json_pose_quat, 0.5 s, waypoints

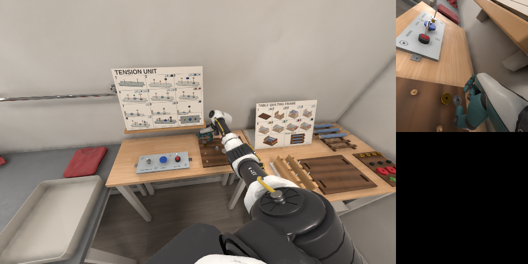R 546 -477 828, 0 0 -100, 82 57 0, 21, tips 17 22 107, 17 72 108, 6 43 74, -10 40 66, -22 39 59. Base. Head -37 41. Camera 70 -56 1483, 59 -45 -67, -60 -80 1
{"arm": {"position": [0.546, -0.477, 0.828], "rotation": [0.001, -0.464, -0.886, -0.002], "gripper": 0.021, "thumb": [0.017, 0.022, 0.107], "index": [0.017, 0.072, 0.108], "middle": [0.006, 0.043, 0.074], "ring": [-0.010, 0.040, 0.066], "little": [-0.022, 0.039, 0.059]}, "base": [0.000, 0.000, 0.000], "head": [-0.642, 0.719]}

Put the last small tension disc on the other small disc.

{"arm": {"position": [0.546, -0.476, 0.811], "thumb": [0.016, 0.021, 0.107], "index": [0.016, 0.072, 0.108], "little": [-0.022, 0.039, 0.060]}}
